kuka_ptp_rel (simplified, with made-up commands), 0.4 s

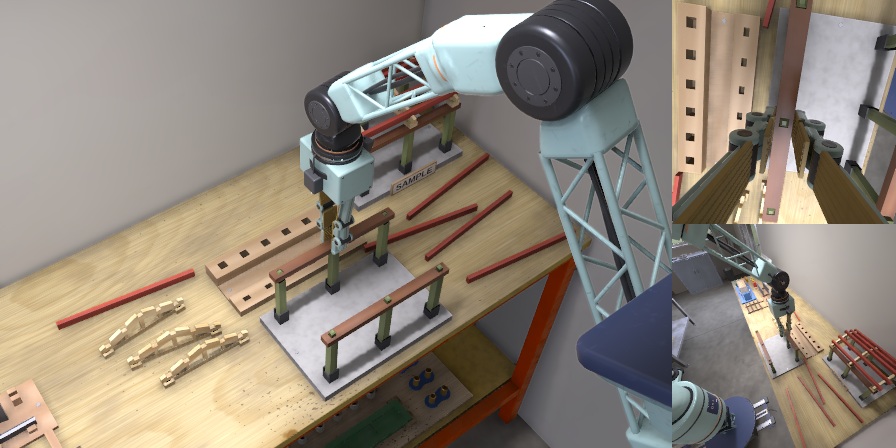R joints -7 30 105 0 45 -83, 751 91 170, -1 0 -100, -100 0 1, 21. Torso joints 118. Base. Camera -61 730 1379, 52 -41 -75, -60 -80 3

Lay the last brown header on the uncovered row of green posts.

PTP_REL {A1 -0.04, A2 0.74, A3 0.43, A4 0.00, A5 -1.15, A6 0.04}
GRIP(0.2)
